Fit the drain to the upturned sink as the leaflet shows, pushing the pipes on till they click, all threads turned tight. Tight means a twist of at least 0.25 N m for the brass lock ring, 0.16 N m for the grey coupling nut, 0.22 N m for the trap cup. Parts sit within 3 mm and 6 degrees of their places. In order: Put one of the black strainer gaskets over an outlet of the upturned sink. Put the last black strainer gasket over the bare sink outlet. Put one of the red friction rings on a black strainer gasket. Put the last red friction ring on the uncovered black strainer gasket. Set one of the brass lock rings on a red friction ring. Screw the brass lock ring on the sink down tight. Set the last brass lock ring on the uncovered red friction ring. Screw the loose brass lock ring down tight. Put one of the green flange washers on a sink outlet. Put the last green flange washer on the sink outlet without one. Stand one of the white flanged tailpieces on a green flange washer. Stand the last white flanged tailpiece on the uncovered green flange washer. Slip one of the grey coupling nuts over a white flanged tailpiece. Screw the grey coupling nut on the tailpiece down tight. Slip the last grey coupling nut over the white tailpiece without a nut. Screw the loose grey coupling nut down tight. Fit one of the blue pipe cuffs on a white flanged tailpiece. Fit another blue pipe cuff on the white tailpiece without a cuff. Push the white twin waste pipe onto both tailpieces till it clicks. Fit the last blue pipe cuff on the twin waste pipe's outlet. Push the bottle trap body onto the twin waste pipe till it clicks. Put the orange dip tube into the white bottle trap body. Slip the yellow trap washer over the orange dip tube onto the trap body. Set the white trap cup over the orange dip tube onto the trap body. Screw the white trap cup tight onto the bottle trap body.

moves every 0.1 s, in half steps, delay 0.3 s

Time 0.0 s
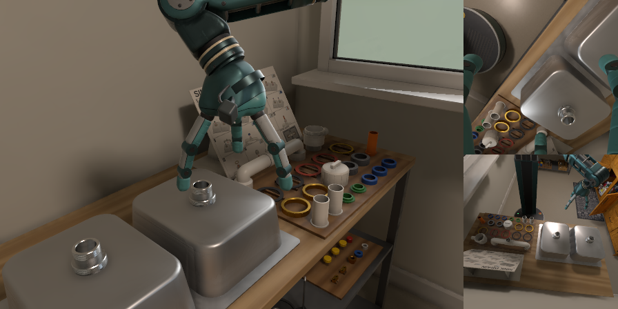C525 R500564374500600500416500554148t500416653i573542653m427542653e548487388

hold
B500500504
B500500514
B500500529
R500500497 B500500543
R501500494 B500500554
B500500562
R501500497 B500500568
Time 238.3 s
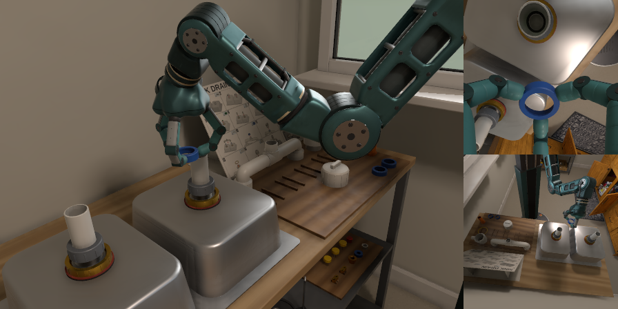C525 R475573402501600500576499435039t500471636i523513635m476514635e542552386

R413496441498478502500
R413502441498478502500
R415512445500480502500
R424522452500482502500
R453530470500488504500
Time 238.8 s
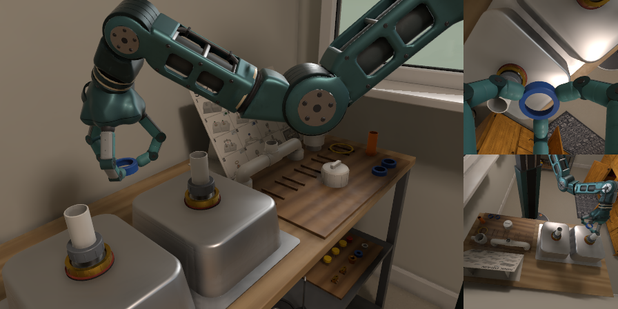C525 R451571385501600500587499451039t500471636i523513635m476514635e527538379

R479532488
R494520499498498502500
R498504500
R500502502
hold
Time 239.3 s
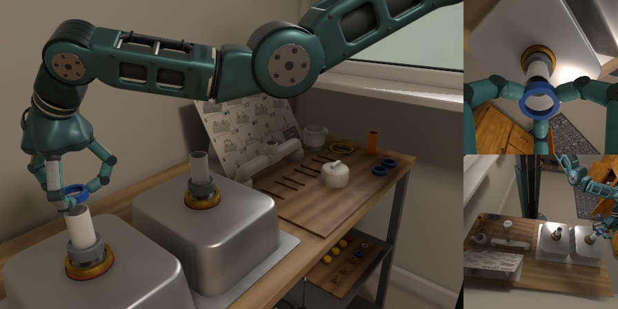C525 R435577375501600501593500463039t500471636i523513635m476514635e517524375

hold
hold
R500498502
hold
hold
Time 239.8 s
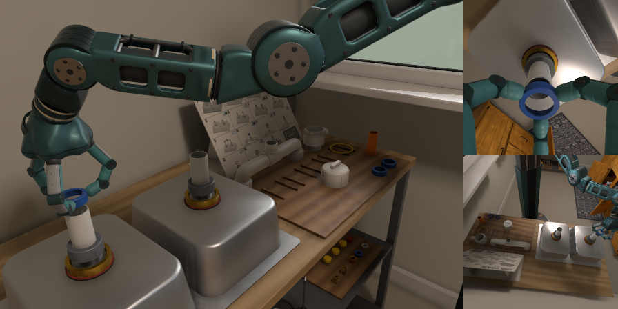C525 R435578375500600500593500464039t500471636i523513635m476514635e517524375

hold
R498514500502500502500
R498528500
R500528500
R498520500
R500518500
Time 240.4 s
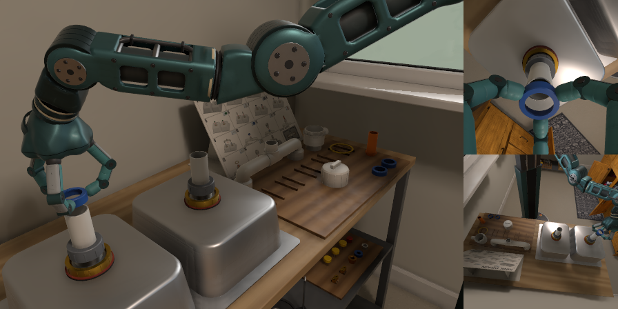C525 R435579375499600500593501464039t500471636i523513635m476514635e517524375

R500518500
R500522500
R500526500
R500530500
R500530500
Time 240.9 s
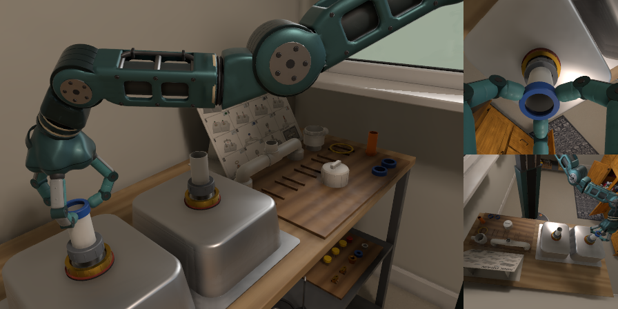C525 R434584375499600501593501464039t500471636i523513635m476514635e517523375

hold
hold
R502512500502500498500
R502502500t500509496i487492494m513492493
R502502500t500503499i495497498m505497498
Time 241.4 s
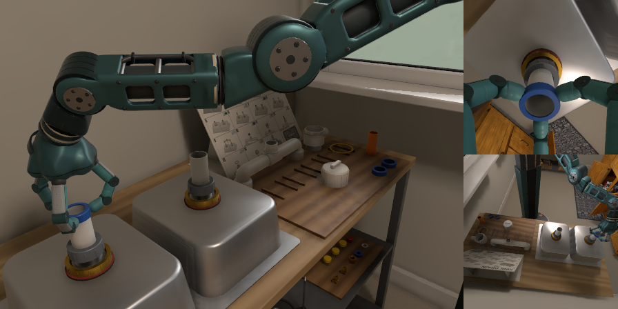C525 R434586375498600501593502464039t500471635i524514635m476514635e516523375

R502502500t500499500i500500499m500500501
Ri501500500m499500500
Rt500498500i501501500m499501500
Rt500498501i502501500m498501500
Rt500496504i505503504m496503504
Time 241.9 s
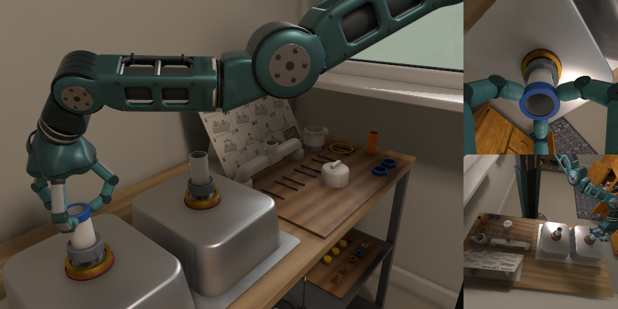C525 R434585375499600501593502464041t500470636i524514636m476514635e517524375

Ri505503505m495503505
Rt500498503
hold
hold
hold
